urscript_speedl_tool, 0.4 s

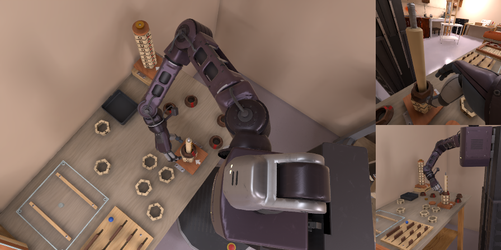R -34 952 224, 57 82 -8, -14 0 -99, 50, tips 13 8 105, 20 70 105, 5 71 105, -9 35 54, -18 33 48. Base. Camera 1083, 0 95 32, 100 0 0

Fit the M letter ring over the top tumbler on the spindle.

speedl(in_tool([-0.128, 0.140, 0.049, -0.18, -0.01, 0.25]), a=5)
rq_move(47)
set_thumb([0.000, -0.020, 0.000])
set_index([0.000, 0.023, 0.000])
set_middle([0.000, 0.020, 0.000])
set_ring([0.000, -0.001, 0.003])
set_little([-0.001, 0.000, 0.006])
set_base([0.000, 0.000, 0.000])
